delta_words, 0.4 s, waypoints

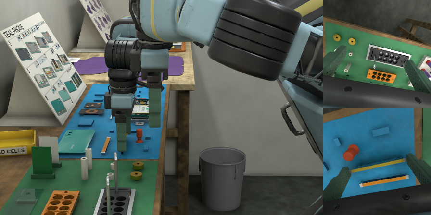R -93 453 1218, -1 100 1, -4 1 -100, 106. L -13 296 943, -1 100 1, 0 1 -100, 110. Base. Camera 477, 0 29 96, 100 0 0

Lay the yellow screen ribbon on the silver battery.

R right 10 up 27 away 69 tipright 1 close 2 L right 0 B500500500
